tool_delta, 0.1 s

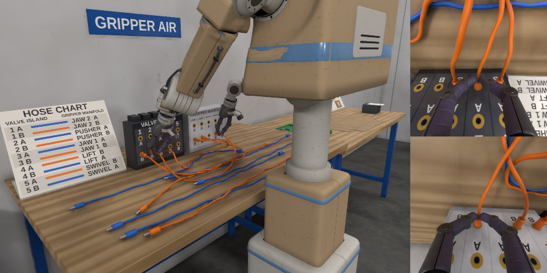R 67 345 1318, -26 93 25, -71 0 -70, 3, tips 0 -11 146, 0 9 147. L -200 344 1057, -33 89 31, -69 0 -72, 2, tips 0 8 147, 0 -10 148. Base. Camera 416, -1 27 96, 100 3 0

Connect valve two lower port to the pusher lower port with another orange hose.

R502500482500500500519t500490500i500511500 L501501481500500500520t500512499i500490499
